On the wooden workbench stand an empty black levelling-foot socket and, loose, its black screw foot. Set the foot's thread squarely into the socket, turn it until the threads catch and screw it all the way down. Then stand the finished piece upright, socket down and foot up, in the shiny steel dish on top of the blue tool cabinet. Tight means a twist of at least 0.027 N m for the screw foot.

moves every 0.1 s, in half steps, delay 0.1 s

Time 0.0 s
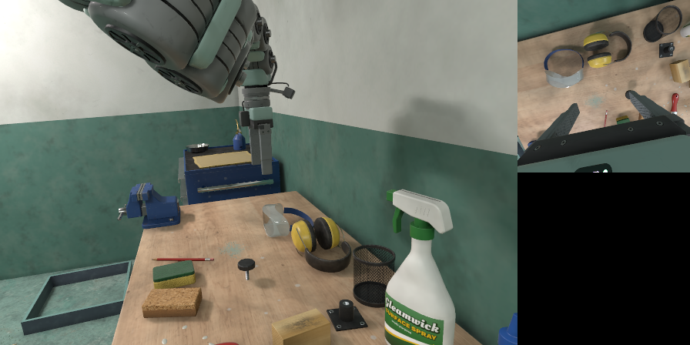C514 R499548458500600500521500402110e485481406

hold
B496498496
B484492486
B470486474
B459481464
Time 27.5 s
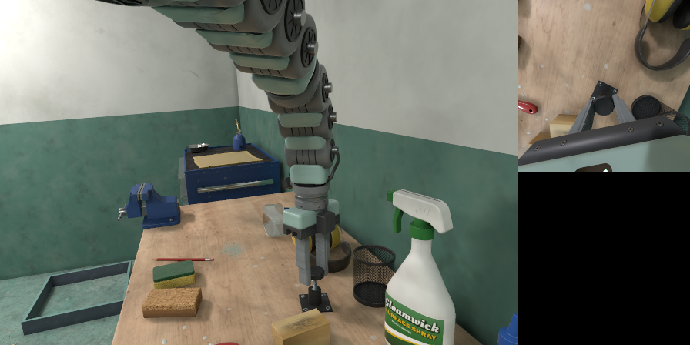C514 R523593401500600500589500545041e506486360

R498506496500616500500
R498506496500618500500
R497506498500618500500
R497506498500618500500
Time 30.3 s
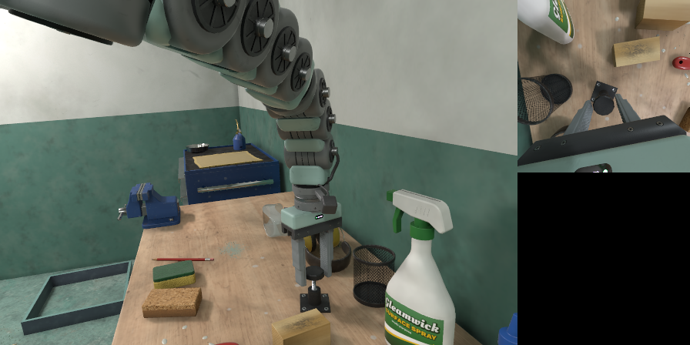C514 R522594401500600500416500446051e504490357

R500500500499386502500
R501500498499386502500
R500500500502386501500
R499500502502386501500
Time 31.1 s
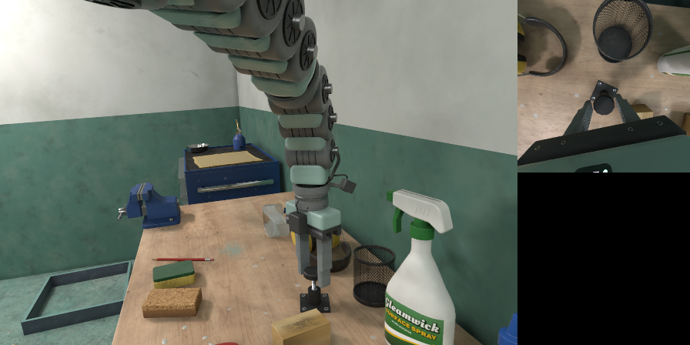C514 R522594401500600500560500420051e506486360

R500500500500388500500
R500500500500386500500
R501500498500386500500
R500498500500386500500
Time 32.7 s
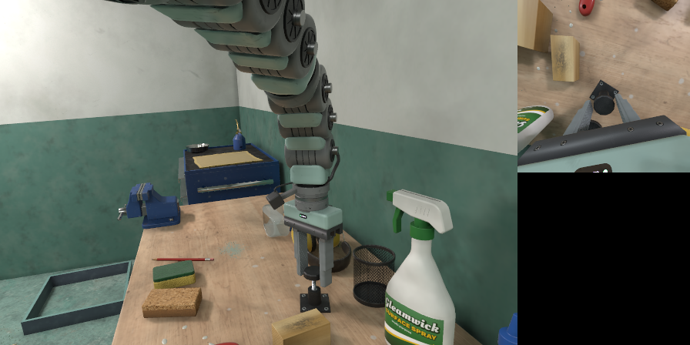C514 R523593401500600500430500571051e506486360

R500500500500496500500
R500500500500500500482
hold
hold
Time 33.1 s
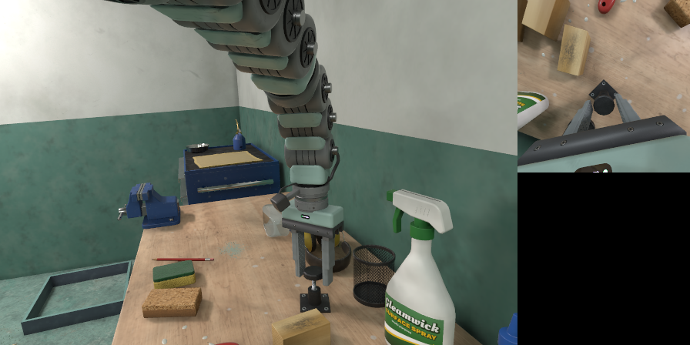C514 R522593401500600500422500563051e506486360

hold
hold
hold
hold
R500500500500500500490
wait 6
R500502500500536500500
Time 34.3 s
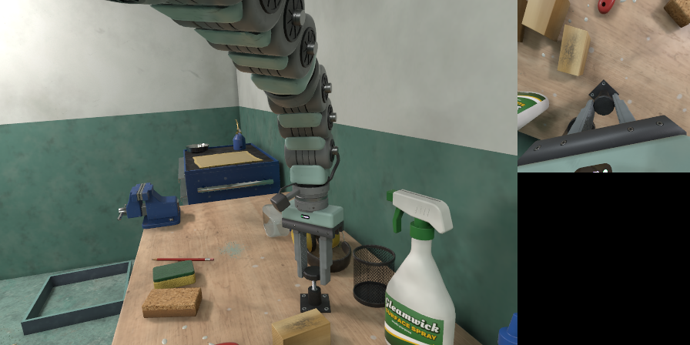C514 R522593401500600500422500563040e506486360

R500504500500572500500
R500504500500596500500
R500506500500608500500
R500506500500616500500
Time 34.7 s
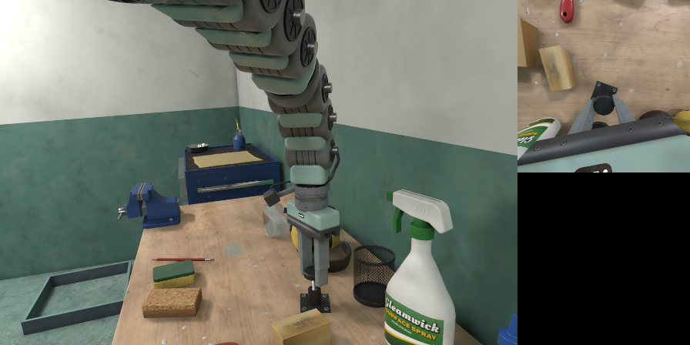C514 R522593401500600500464500593040e506486360

R500506500500618500500e498510496
R500506500500618500500
R500506497500616500500
R500506497500616500500
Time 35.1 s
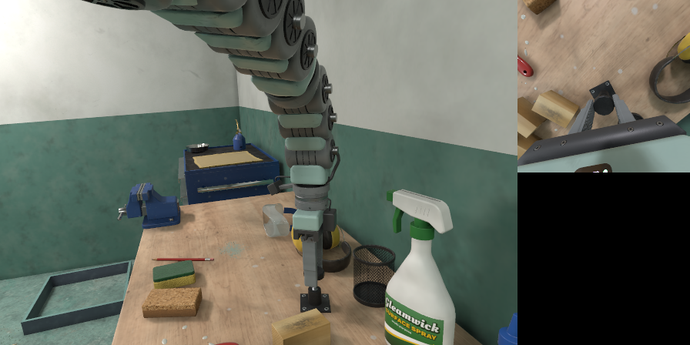C514 R522594401500600500545500589040e506486360

R500506497500618500500
R498506499500618500500
R498506499500616500500
R498506499500616500500e498512496
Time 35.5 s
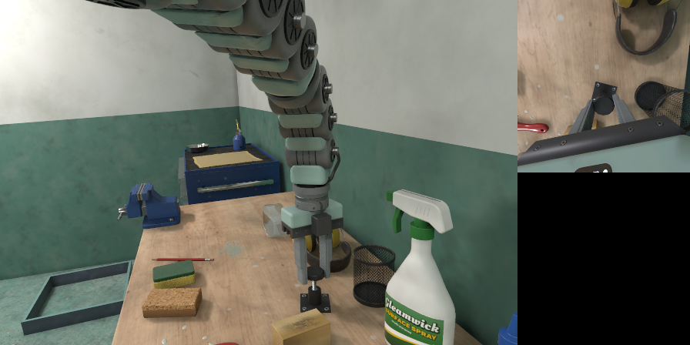C514 R523594401500600500597500526040e506486360

R500506497500618500500
R498506499500618500500
R498506499500618500500
R498506499500616500500
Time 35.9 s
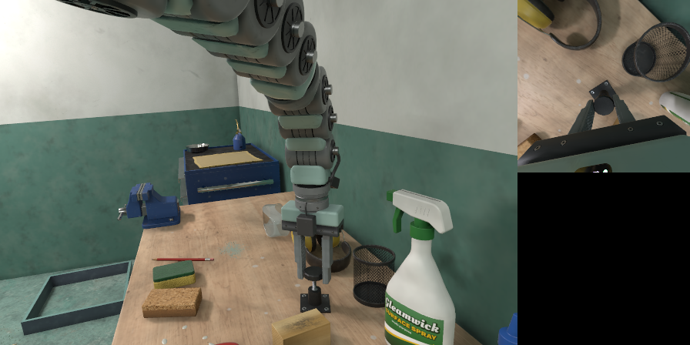C514 R523594401500600500584500445040e506488359

R498506499500616500500
R498506499500618500500e492522491
R498506499500618500500
R498506499500616500500
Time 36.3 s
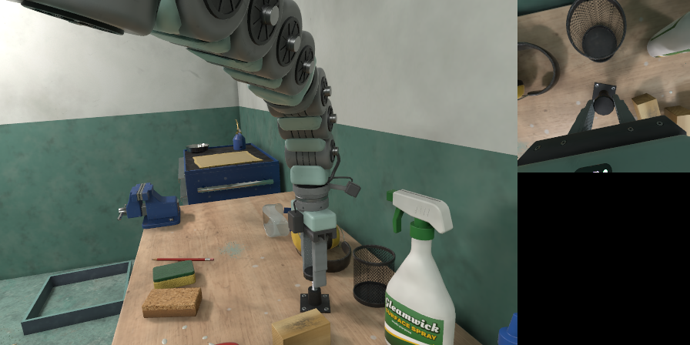C514 R523594401500600500515500401040e505490358

R499506502500616500500
R499506502500618500500
R497506500500618500500e461548498
R500506500500616500500
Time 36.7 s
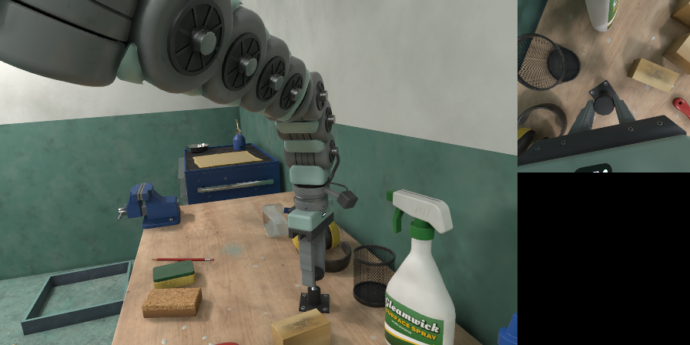C514 R523594401500600500437500422040e502495356

R499506502500618500500
R500506497500618500500
R498506496498610499510
R499506494497570500500
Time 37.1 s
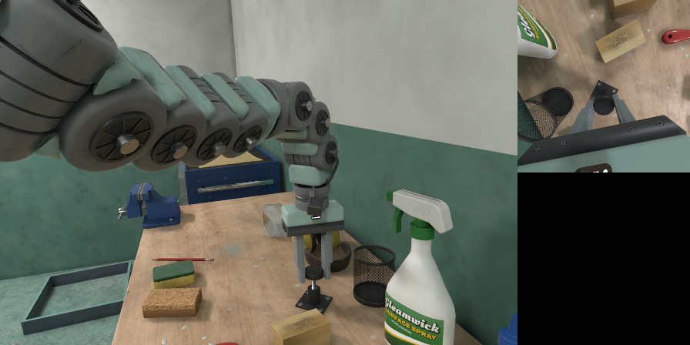C514 R522594401499600501400500495040e489507359

hold
R500506497498504499500
hold
hold
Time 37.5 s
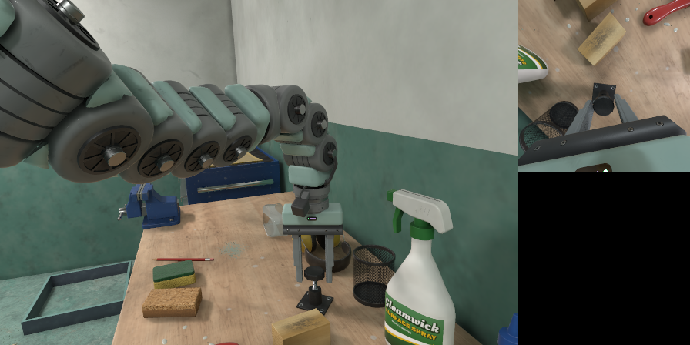C514 R522594401500600501401500516050e486510361

R501500498499492502500
R500500500499454502500e520484490
R503496500500412500500
R503494502501392498500
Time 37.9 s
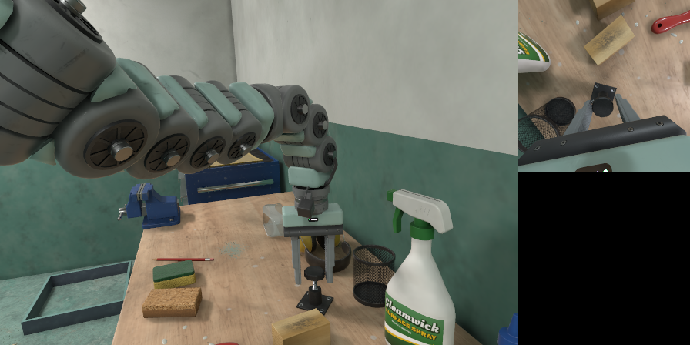C514 R522595401500600500400500494050e487509360

R502494504502386501500
R498498499500386503500
R502498497500388500500
R498498499502388501500
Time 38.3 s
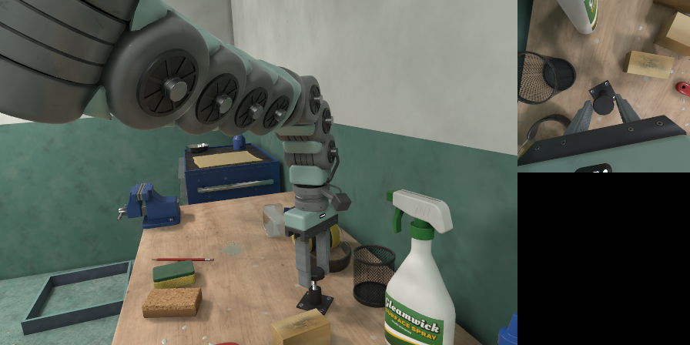C514 R523594401500600500436500423050e497500356

R499498502502386501500
R500500500502386501500
R499500502499388502500
R499498502499388502500
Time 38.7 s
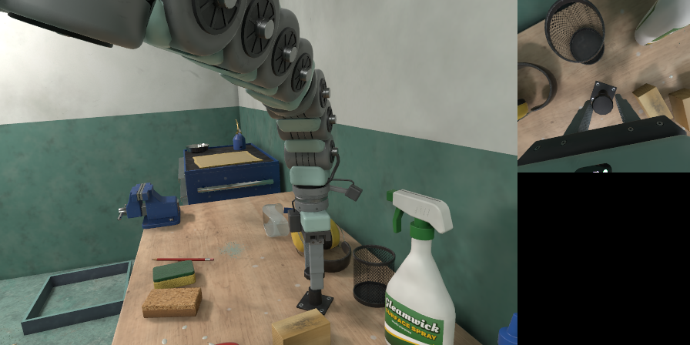C514 R523594401500600500513500401050e504491357

R499498502500386500500
R501500498500386500500
R500500500500386500500
R500500500500386500500
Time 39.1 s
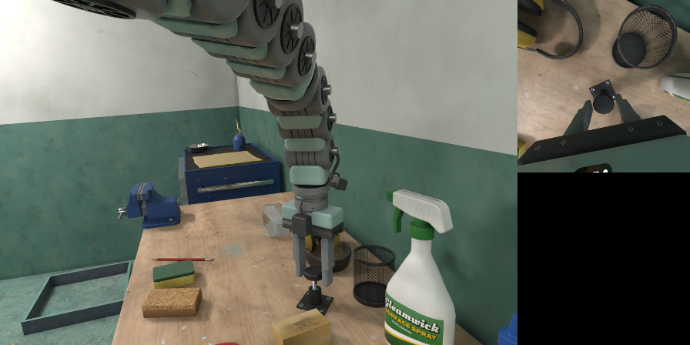C514 R523594401500600500581500442050e506488359

R500500500500386500500
R500500500499386502500
R500500500499386502500
R499500502500386500500
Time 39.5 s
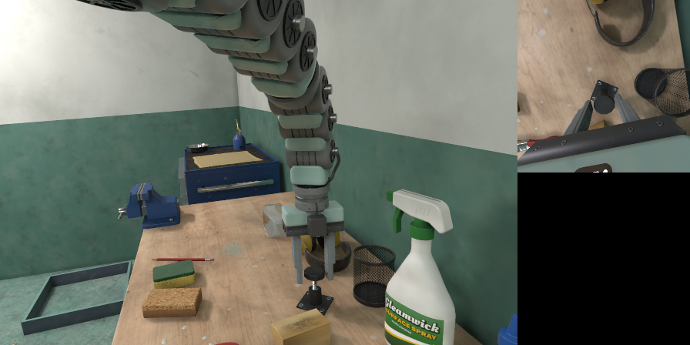C514 R522594401500600500598500520050e506487360

R500500500500386500500
R500500500500386500500
R500500500500388500500
R500500500500388500500
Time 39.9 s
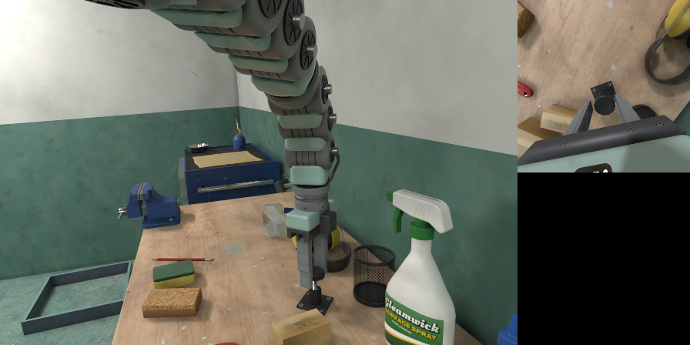C514 R522594401500600500552500586050e506486360

R500500500500386500500
R501500498500386500500
R500500500500386500500
R500500500500386500500
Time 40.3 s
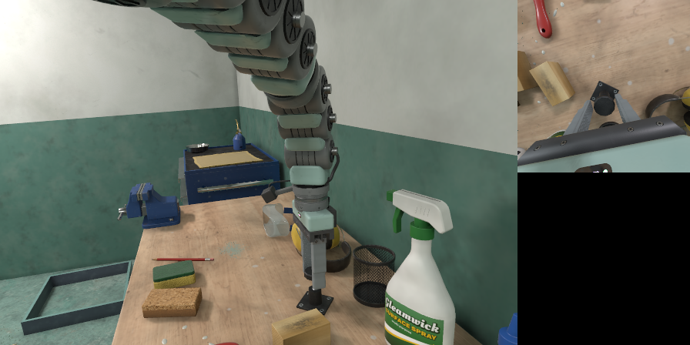C514 R522594401500600500473500596050e506486360

R500500500500394500500
R501500498500432500500
R500500500500472500500
hold
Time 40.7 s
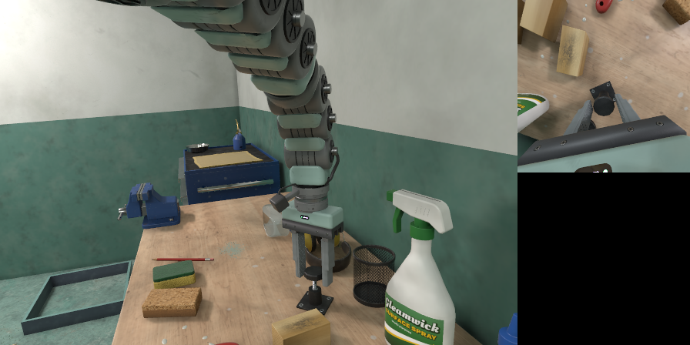C514 R523594401500600500423500563050e506486360

R500500500500500500483
hold
hold
hold
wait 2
